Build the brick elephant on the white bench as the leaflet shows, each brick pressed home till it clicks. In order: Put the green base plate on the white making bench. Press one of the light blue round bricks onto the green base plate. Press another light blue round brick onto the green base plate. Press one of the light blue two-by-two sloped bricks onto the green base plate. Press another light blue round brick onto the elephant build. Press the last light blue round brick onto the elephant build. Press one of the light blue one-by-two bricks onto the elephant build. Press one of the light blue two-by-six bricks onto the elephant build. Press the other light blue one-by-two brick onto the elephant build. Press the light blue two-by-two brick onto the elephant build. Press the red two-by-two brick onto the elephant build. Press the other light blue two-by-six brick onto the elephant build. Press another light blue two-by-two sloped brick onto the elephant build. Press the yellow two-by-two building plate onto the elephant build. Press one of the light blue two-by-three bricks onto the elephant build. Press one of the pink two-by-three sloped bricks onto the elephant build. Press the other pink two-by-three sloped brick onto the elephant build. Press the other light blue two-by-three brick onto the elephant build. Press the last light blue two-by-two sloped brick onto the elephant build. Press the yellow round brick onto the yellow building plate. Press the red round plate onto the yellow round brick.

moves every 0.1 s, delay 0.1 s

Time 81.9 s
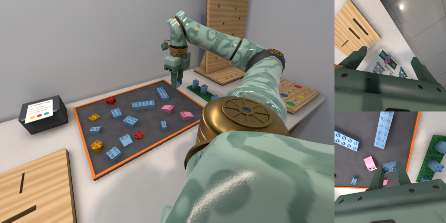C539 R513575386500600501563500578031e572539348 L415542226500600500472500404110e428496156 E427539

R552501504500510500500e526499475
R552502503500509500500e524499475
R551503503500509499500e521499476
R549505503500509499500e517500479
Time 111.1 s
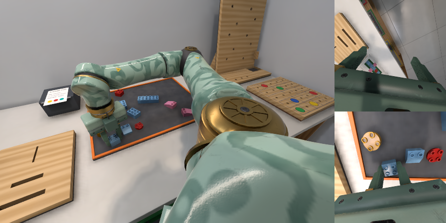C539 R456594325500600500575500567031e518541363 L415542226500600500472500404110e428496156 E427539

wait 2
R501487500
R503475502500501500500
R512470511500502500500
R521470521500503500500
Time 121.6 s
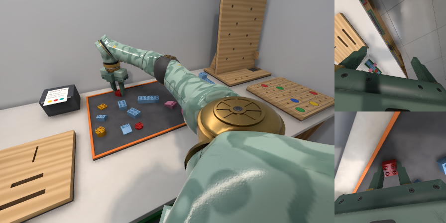C539 R440594399500600500596500472031e501546359 L415542226500600500472500404110e428496156 E427539

hold
hold
R501488500
R504476500
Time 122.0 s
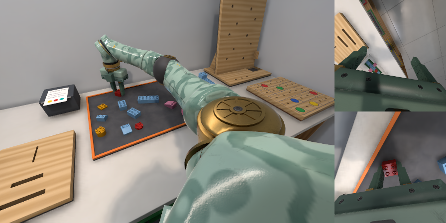C539 R440594399500600500596500472031e500546359 L415542226500600500472500404110e428496156 E427539

R514468501500496500500
R526468502500492500500
R539474504499490500500
R547482505499490499500
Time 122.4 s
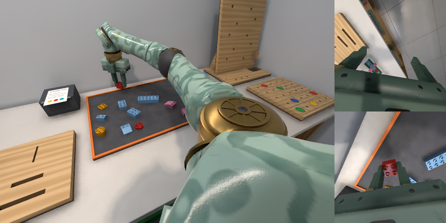C539 R446582400499600501597501477031e506541361 L415542226500600500472500404110e428496156 E427539

R550486505499491499500
R552487505499491500500
R552487505499491500500
R552488505500491499500
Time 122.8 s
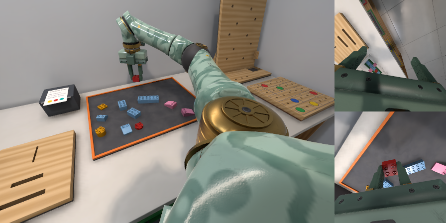C539 R467575402499600500600501492031e526539363 L415542226500600500472500404110e428496156 E427539

R552489505500491499500
R552490505499491499500
R551491505499491499500
R552492506500490499500
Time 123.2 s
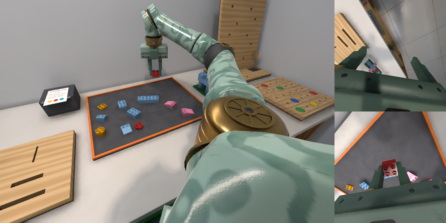C539 R489571405499600500600501505031e543538362 L415542226500600500472500404110e428496156 E427539

R553492506500490500500e533494488
R552492505500491500500e533488486
R553493505500491499500e532483484
R552496505500491499500e529481483
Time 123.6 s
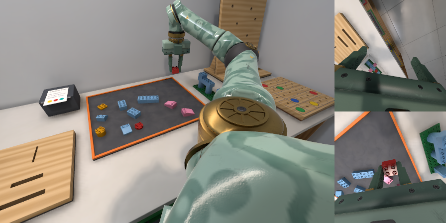C539 R511567407499600500598501520031e558536356 L415541226500600500472500404110e428496156 E427539

R552499506500491500500
R551502506500491500500
R550505505500491499500
R545507504500492499500
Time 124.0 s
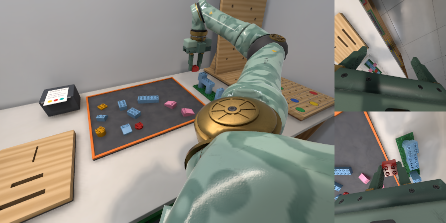C539 R534567410499600500594501534031e569530349 L415542226500600500472500404110e428496156 E427539

R532509503500494500500e511504492
R519511502500495500500
R509508501
hold
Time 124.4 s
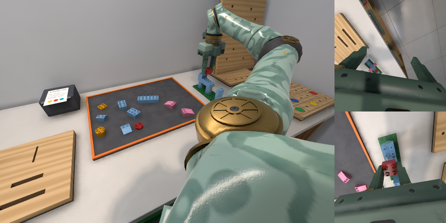C539 R548572412500600500590500543031e574531346 L415542226500600500472500404110e428496156 E427539

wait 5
R500499499
hold
hold
hold
R500504500501499502500
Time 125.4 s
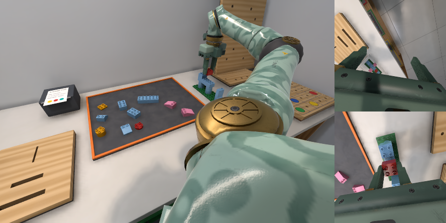C539 R549572412500600500590500544031e575531346 L415542226500600500472500404110e428496156 E427539

R499508499502499503500
R499510499
R499512500
R499511501
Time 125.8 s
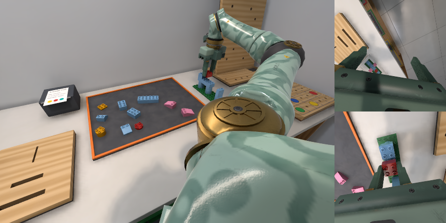C539 R548575412497600502590502544031e576533345 L415542226500600500472500404110e428496156 E427539

R500508502
R501504501
R500502500
R500501499
